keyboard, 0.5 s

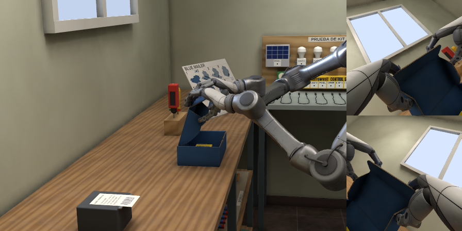R 106 369 1938, -75 64 -18, -62 -77 -15, 53, tips 13 17 134, 25 88 135, 7 85 135, -11 87 132. L 73 369 1770, -62 64 45, 51 77 -38, 54, tips 13 -17 134, 25 -89 136, 7 -86 135, -11 -87 131. Base. Camera 566, -1 21 98, 100 3 0

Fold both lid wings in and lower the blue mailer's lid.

R> d36 f43 s2 i1 l4 x2 thumb 0 -1 1 index 0 -2 0 L> d33 f43 s12 k2 l4 x2 thumb 0 2 0 index -1 3 -1
